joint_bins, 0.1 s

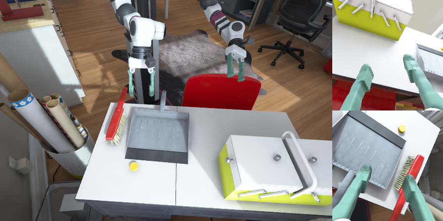R joints 15 -7 88 -23 -80 -158, 489 -258 955, 39 -25 -88, -33 -94 12, 56. L joints 19 9 52 -106 33 -45, 576 134 951, 72 -48 -50, -23 -85 48, 56. Torso joints 933. Camera 928 -413 1382, -56 34 -76, 49 87 3

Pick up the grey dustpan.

143 130 121 146 104 145 144 134 130 129 113 143 127 142 128
